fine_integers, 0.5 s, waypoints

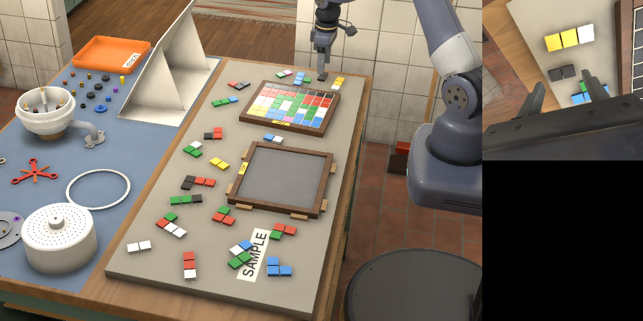R 464 -335 73, -1 1 -100, 9 100 1, 63. Base. Camera 261 1429 1035, 20 -77 -61, -97 -26 0
46388,-33522,7314,-1436,-31274,-108,6348,0,0,0

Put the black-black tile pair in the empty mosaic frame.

46278,-33588,4067,-1527,-31295,-187,6348,-21,4,2
